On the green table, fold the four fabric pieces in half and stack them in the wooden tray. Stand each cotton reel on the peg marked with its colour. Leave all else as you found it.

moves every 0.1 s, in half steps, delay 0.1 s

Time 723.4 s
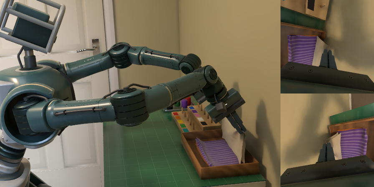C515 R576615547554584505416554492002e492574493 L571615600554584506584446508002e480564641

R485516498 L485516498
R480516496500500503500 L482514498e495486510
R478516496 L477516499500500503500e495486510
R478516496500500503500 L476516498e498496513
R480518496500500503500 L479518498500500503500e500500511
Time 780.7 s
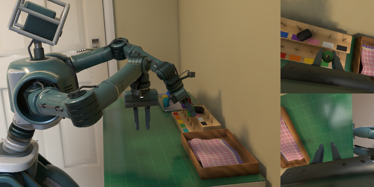C515 R497616570500600500400500491024e460576507 L550629646550587505511500401028e476566700

L496506501
L497508500
L499508499
L500508500
L500510500
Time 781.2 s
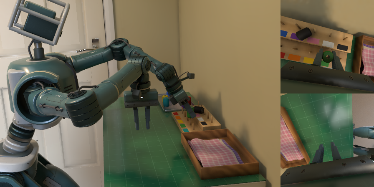C515 R497616570500600500400500491024e460576507 L549631646550587505511500401028e476566700

L500510500
L500510500
hold
hold
hold
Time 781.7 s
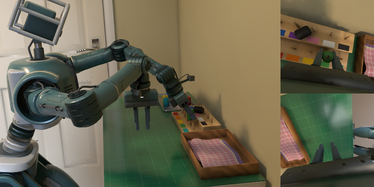C515 R497616570500600500400500491024e460576507 L549633646550587505511500401028e476567700

L500506500
L500512500
L500518500
L500518500
L500518500
L500516500
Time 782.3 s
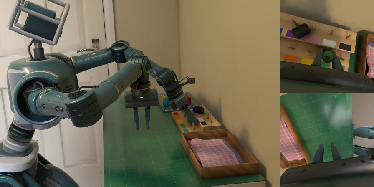C515 R497616570500600500400500491024e460576507 L549637646550587505511500401028e477570700

hold
L500502500
hold
hold
L500500500500500500510
hold
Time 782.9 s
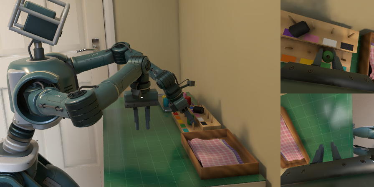C515 R497616570500600500400500491024e460576507 L549639646550587505511500401028e477570700

hold
hold
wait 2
L500496500
L500490500
L500482500
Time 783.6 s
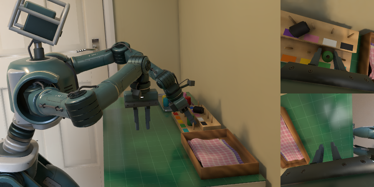C515 R497616570500600500400500491024e460576507 L549638646550587505511500401038e477570700

L500476500
L500470500
L500468500
L500462500e496478498
L500458500e494474497
